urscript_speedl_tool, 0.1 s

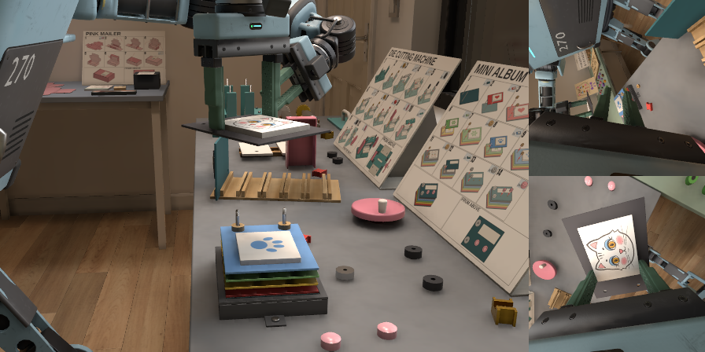R -25 119 692, 1 100 0, -76 1 -65, 73. L 14 141 996, -62 46 -64, 46 87 18, 22. Base. Camera 348, 0 27 96, 100 0 0

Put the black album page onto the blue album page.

speedl(in_tool([0.011, -0.008, 0.054, -0.01, 0.00, 0.31]), a=5) # right
rq_move(109) # right
speedl(in_tool([0.247, 0.067, -0.078, -0.52, 0.26, 0.24]), a=5) # left
rq_move(205) # left
set_base([0.000, 0.000, 0.00])
